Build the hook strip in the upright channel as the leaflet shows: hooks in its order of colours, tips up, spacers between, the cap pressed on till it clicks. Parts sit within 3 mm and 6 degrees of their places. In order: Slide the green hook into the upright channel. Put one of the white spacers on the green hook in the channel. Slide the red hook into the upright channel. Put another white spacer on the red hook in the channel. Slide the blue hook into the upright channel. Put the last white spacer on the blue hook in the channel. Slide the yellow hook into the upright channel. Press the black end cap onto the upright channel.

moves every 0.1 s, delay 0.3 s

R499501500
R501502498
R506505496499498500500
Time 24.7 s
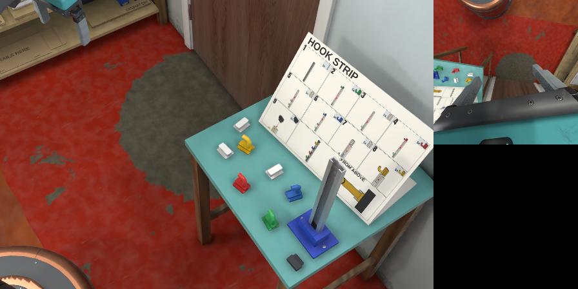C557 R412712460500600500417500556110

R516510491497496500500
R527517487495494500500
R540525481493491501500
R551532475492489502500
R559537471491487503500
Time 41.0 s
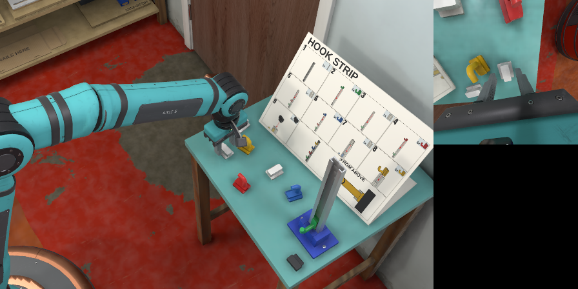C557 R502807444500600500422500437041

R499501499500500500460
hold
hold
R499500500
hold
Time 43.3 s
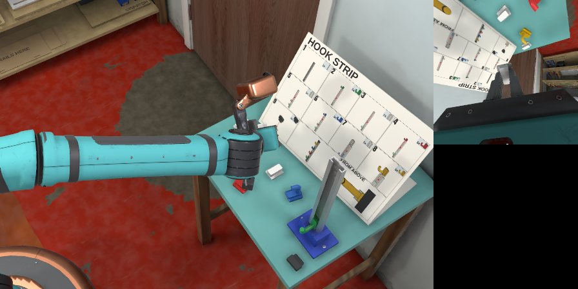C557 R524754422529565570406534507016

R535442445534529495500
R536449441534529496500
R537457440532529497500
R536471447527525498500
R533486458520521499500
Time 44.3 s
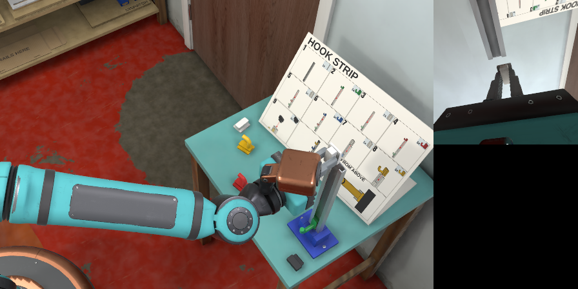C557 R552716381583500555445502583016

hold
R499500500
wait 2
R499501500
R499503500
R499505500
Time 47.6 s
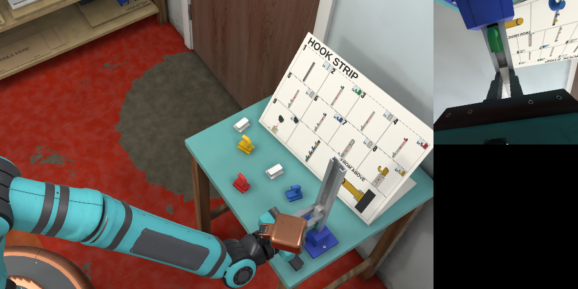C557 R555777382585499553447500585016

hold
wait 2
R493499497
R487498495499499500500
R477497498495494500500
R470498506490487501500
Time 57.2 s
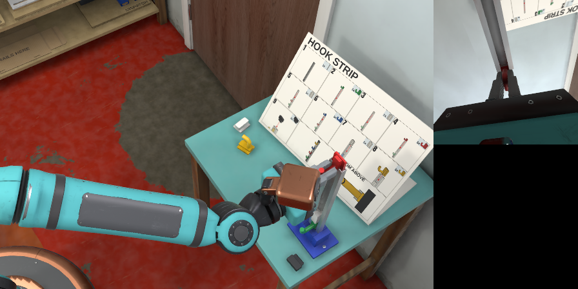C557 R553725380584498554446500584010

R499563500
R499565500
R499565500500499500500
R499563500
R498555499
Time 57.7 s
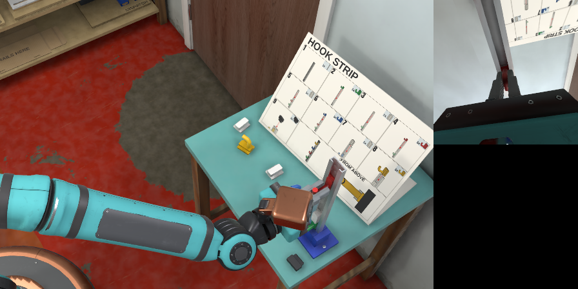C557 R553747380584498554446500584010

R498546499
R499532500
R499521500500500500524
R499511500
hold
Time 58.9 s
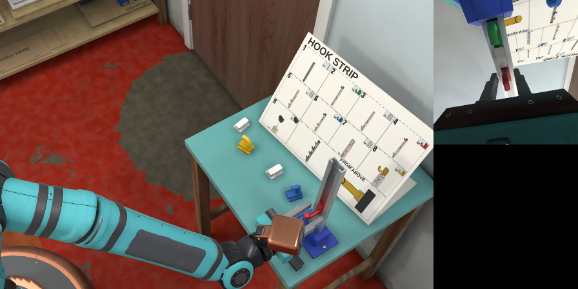C557 R553774380584498554446500584034

R458502501495488506500
R457508526490477512500
R461514546484469518500
R466518554479467521500
R472520554476469524500
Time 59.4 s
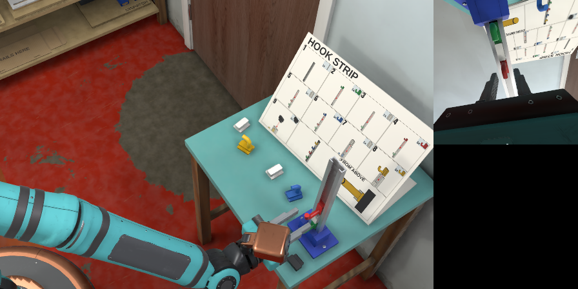C557 R545773376583499555445500583034

R477520552473472525510
R482521549472478528500
R487521545471485530500
R493520541470496531500
R499518537470505530500
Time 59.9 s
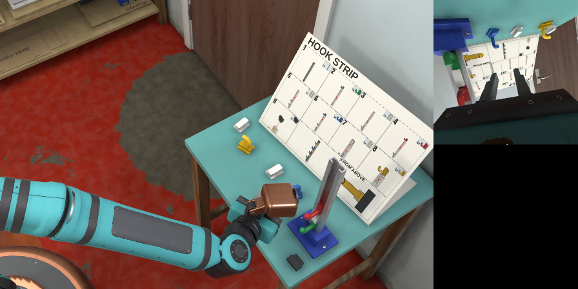C557 R531779395551534579416498555034

R503515533471514528500
R506514530471521525500
R508512528471526519500
R510511526471530514500
R511509522473529508500
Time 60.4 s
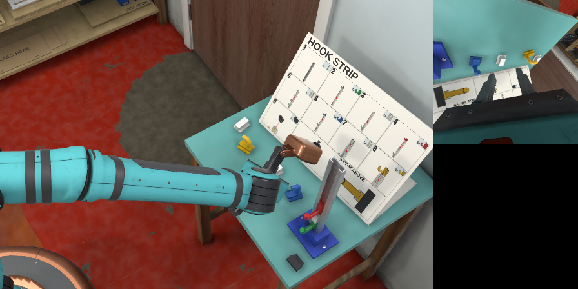C557 R527788414515580558416479551044

R510506518477527503500
R507504513483521500500
R505502509489515499500
R502501505494508499500
hold
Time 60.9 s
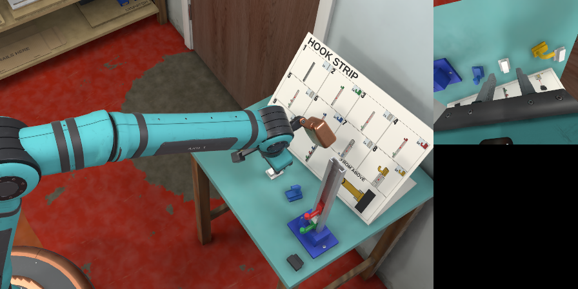C557 R532793424510598518447490584044

hold
R499500500
hold
hold
hold
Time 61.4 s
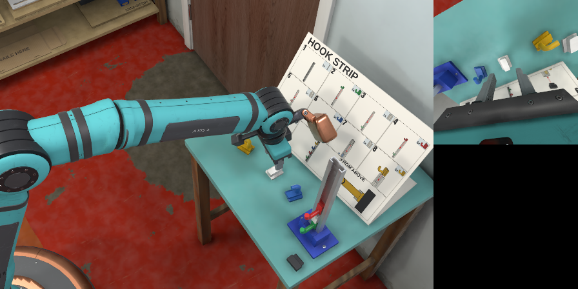C557 R533793427513599506458500591044

R499504500
R500509500
R502519500
R503527500
R503532500
R503531501
R502524501
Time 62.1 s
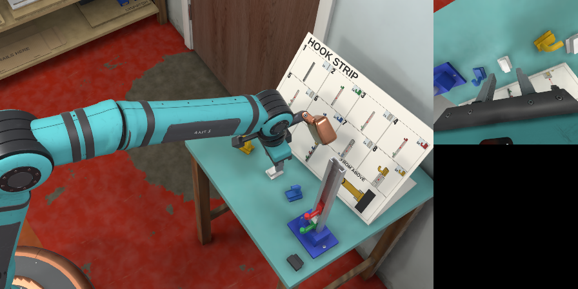C557 R534797427513599506458500591044

R502517501
R500510500
hold
hold
R499500500500500500460
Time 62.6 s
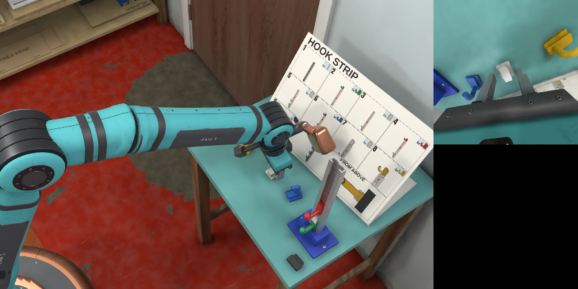C557 R535807427513599506458500591044

R499500500500500500460
R499500500500500500466
hold
hold
hold
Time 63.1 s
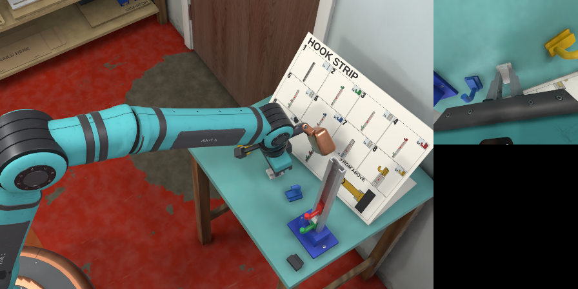C557 R535808427513599506458500591016

R499495500
R499488500
R500474498503498499500
R500461496508495498500
R502446492516489496500
R503434489524484493500
R505427485530481487500
R507423482533481482500
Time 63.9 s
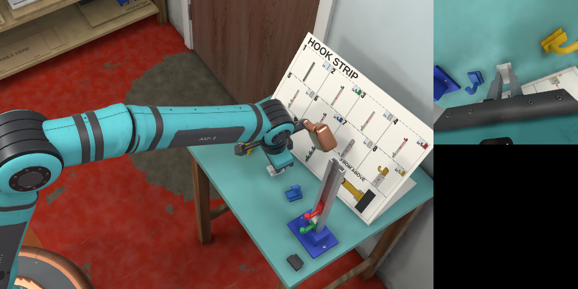C557 R535802427513599509456498590016

R508421479533483476500
R509420476532486473500
R510419473531491469500
R511420470530496467500
R513421465528502466500
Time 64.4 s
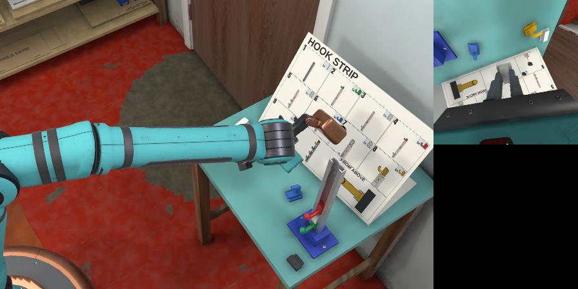C557 R537776422521587545436477573016

R513423461527507465500
R514426455525512466500
R514430450524516466500
R515438444521521468500
R516449441518525471500
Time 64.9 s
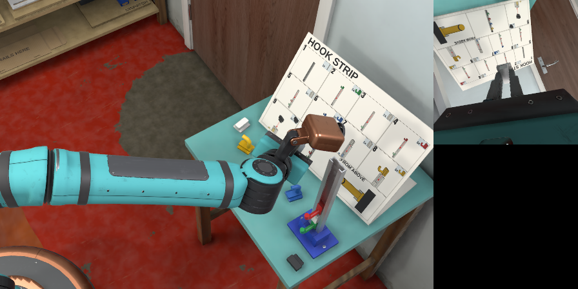C557 R542744411545546576420483558016

R518470445512526478500
R520490455508523485500
R517505474504516492500
R513510489
R507509499
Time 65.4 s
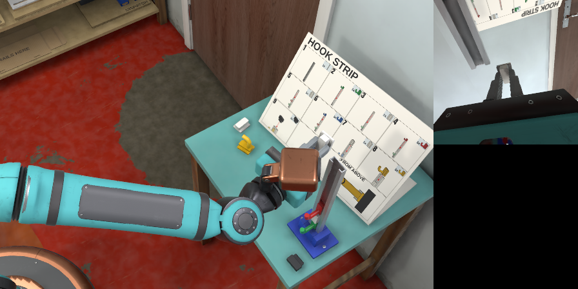C557 R548717390573496568432498573016

hold
hold
hold
R499500500
hold
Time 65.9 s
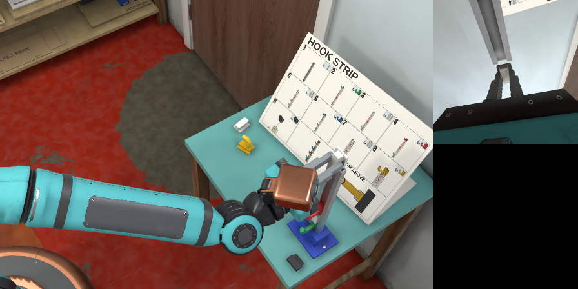C557 R554718381583486553446500584016

hold
R499501500500500499500
R498502500501499499500
R498504500
R498506499
R499506499
R499507499
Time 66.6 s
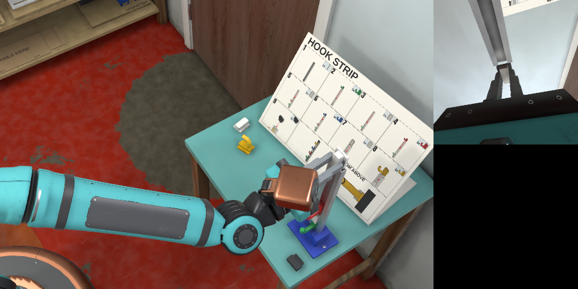C557 R555719381583485554446500584016

R499505500
hold
hold
hold
R498505500
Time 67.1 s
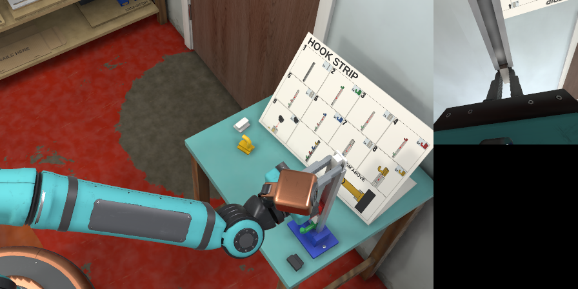C557 R555721381583485554445499584016

R498513500
R498528500
R499541500
R499554500
R499560500
R499563500
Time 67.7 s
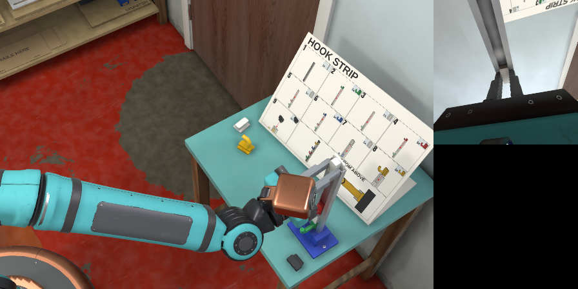C557 R554727381583485554445499584016

R499563499
R499556499
R499547499
R499532500
R499521500500500500518
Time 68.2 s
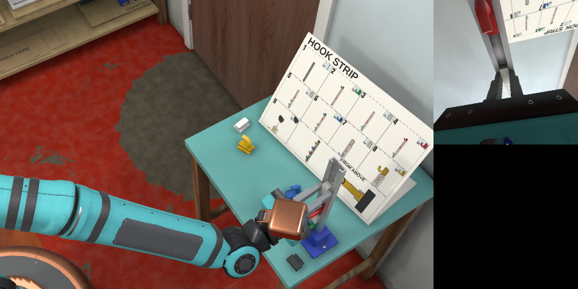C557 R555751381583485554445499584016

R499511500
hold
hold
hold
hold
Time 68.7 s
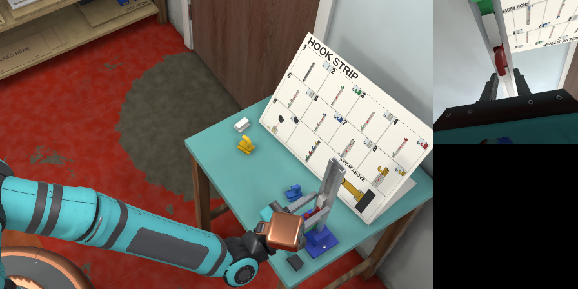C557 R555762381583485554445499584034

R494499497
R488498495499499500500
R479498497495495499500
R473500504490491499500
R470504520483483498500
R470508535476477496500
R472512546471472495500
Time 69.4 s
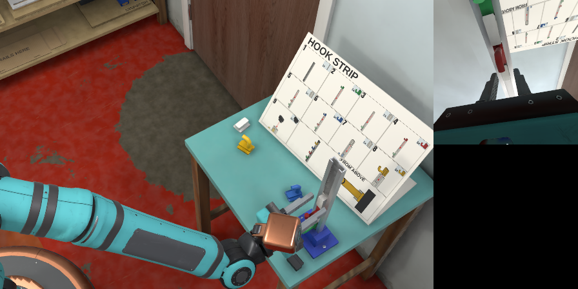C557 R552762380582485555444501583034

R473515550468469494500
R474516549468468493500
R476517546468468492500
R477518542468468491500
R478518540468468490506
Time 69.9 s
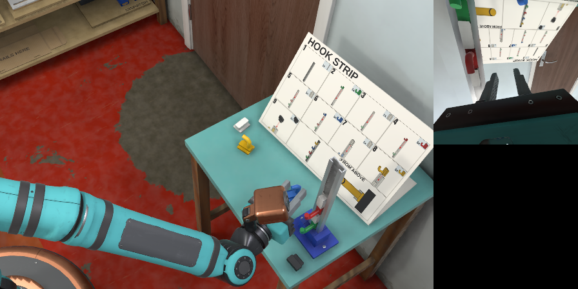C557 R541765394561504579423528558034

R479518536468468490500
R480517533469468489500
R483517529470468489500
R486517526470468489500
R490517522470468489500
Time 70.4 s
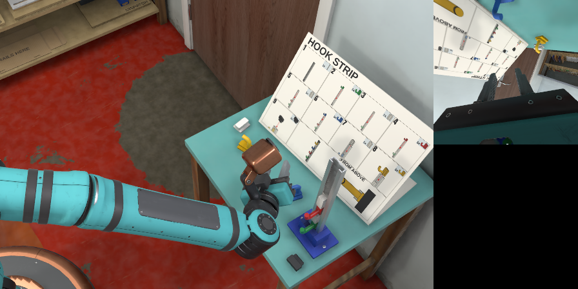C557 R532773411525538589415552502040

R494516517471468488500
R499516512472467489500
R506515507472466490500
R515515500472465492500
R524516493472465495500
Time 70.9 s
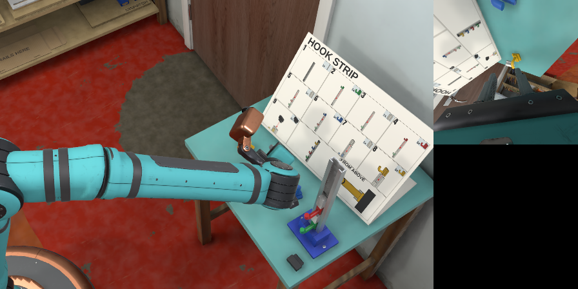C557 R527779421499568573433554449040

R535517484473465499500
R544517476473467503500
R548516473476471506500
R545514473480477508500
R535510478486484507500
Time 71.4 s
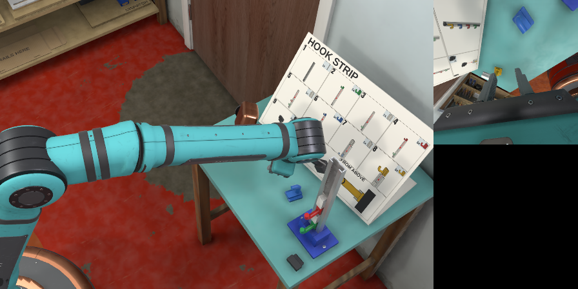C557 R532785422482592536475531408040

R524507484491490506500
R512504491495495503500
hold
hold
hold
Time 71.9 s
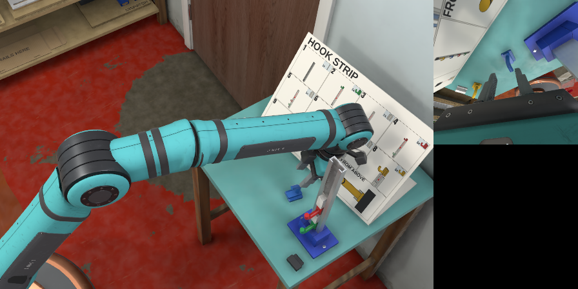C557 R550791412467594499510502401040

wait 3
R497505499
R495511499
R492519498500499500500
R490524498
R490526498
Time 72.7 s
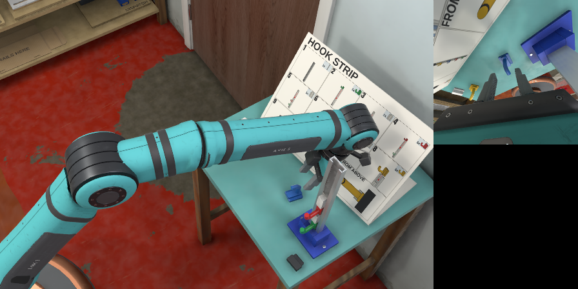C557 R551792411466594496512500401040

R490525499
R491521499
R493517499
R495511499
hold
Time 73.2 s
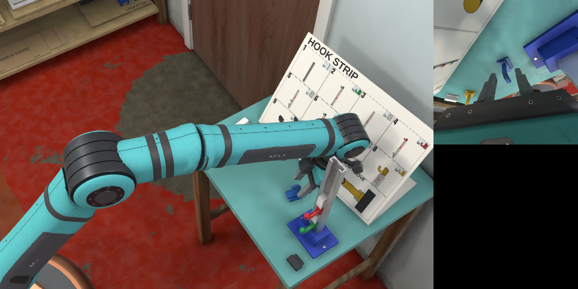C557 R548801410466594496513500401040

hold
R499499500500500500460
hold
hold
hold
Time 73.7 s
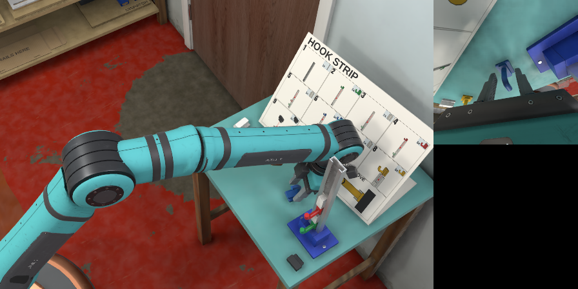C557 R547806410466594496513500401040

hold
hold
R499495500
R498488500
R494475504503502498500
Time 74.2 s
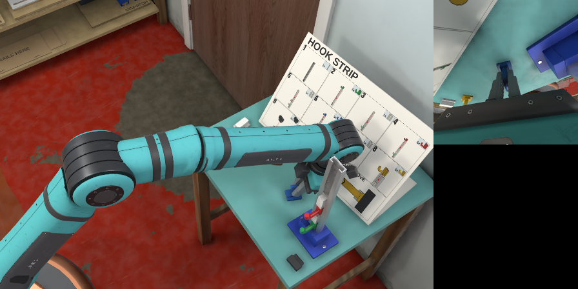C557 R547806410466594496513500401010

R489463509506504496500
R480451518512508493500
R472443526518513491500
R466437531525518491500
R464435532529523492500
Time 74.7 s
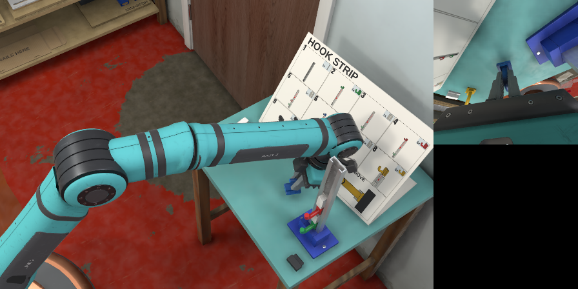C557 R545798412468595500510503401010

R467437528532526495500
R473440522534529499500
R480445514535530503500
R487449506535531506500
R494452498534530508500
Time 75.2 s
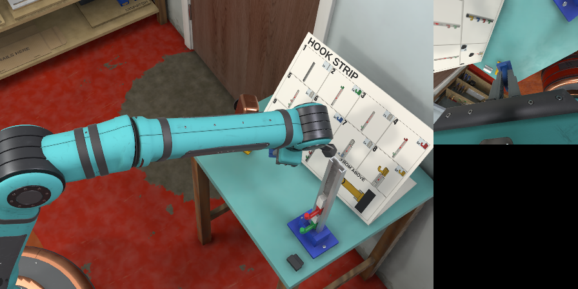C557 R533775423482592535488533406010

R500454492533530510500
R505455486533529511500
R509456480534529512500
R512456475535528512500
R514458471535528512500
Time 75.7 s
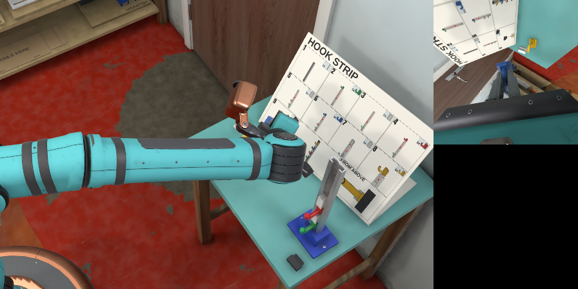C557 R528752425503561579447568450010

R516458467535527512500
R518460463535527512500
R519461459536526511500
R520463455537525511500
R520466452538524511500
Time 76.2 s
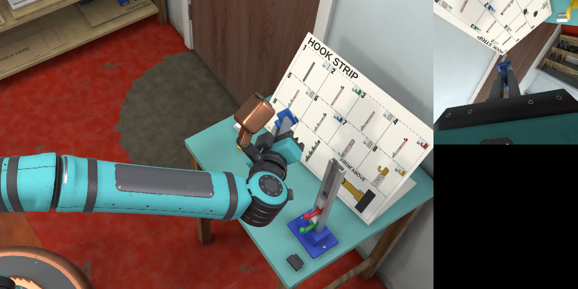C557 R534734415530521593426567509010

R520469449538524511500
R521475446538524510500
R522481446536523510500
R522491452531520508500
R521499462525517507500
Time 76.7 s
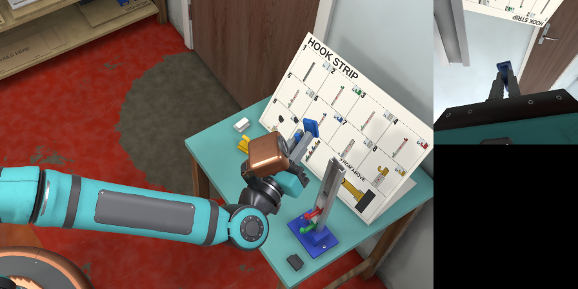C557 R542719396560482578430535562010

R517507478516511504500
R513510492509506502500
R508508500
hold
R500501501
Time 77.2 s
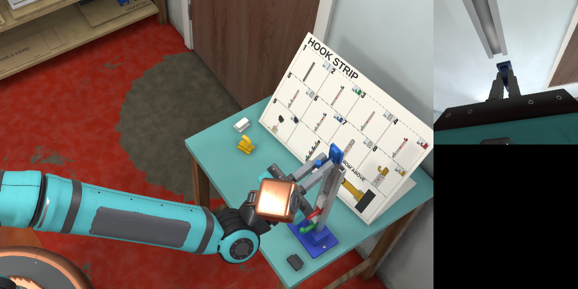C557 R551717380578465551445501584010

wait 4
R499501499
R499503498
R499505498
R498507498
R498507499
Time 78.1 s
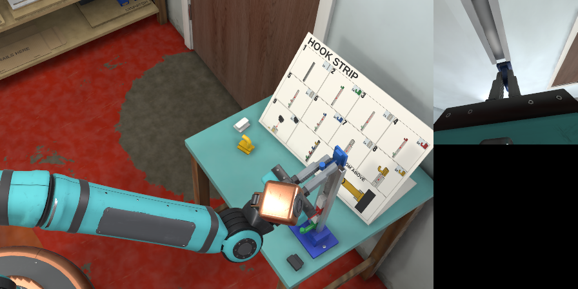C557 R553719381579464550446499584010

R498507500
R499506500
hold
hold
hold
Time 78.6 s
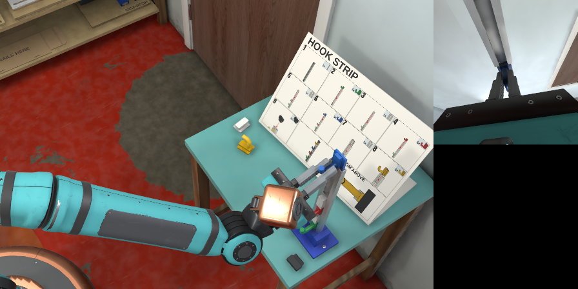C557 R553721380579464550446499584010

R498506500
R498514500
R498529500
R499541500
R499553500500499500500
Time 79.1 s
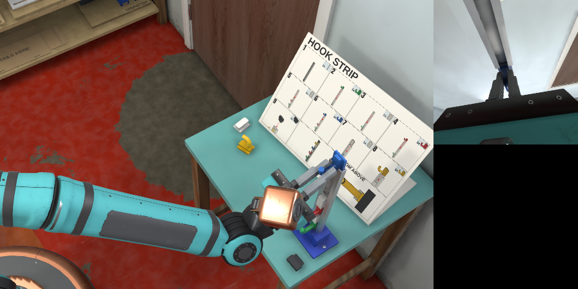C557 R553722380579464550446499584010

R499559500
R500564500
R499550500
R498533499
R498522500500500500524
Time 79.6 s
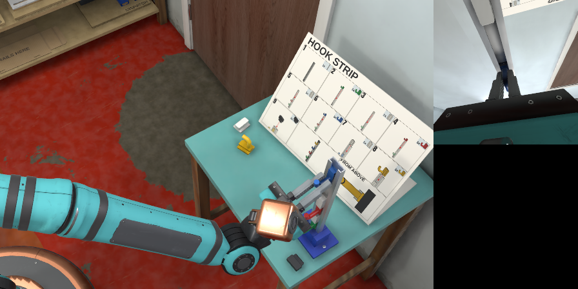C557 R552738380579464550446499584010

R499512500
R499504500
hold
hold
hold
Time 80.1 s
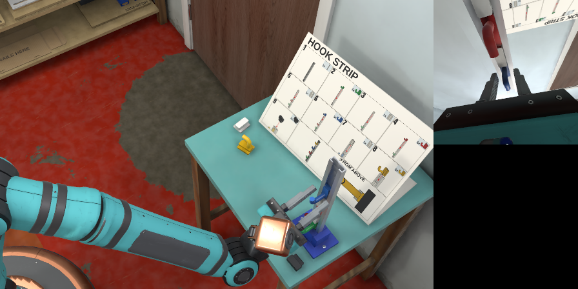C557 R553753380579464550446499584034

R494499496
R487499492
R474497485500499500500
R462497485500496502500
R455501503499485507500
R453508528497474514500
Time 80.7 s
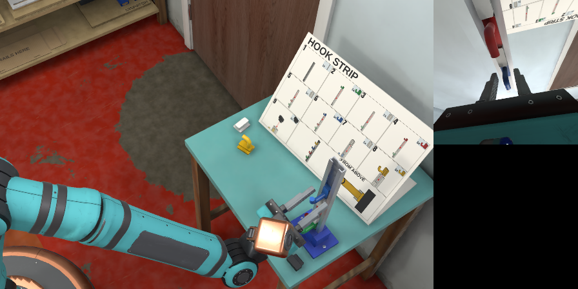C557 R551753379579464550446499584034

R457514551495465520500
R460517561493462524500
R463519564490463528500
R464521562487465530500
R465522559484468532500
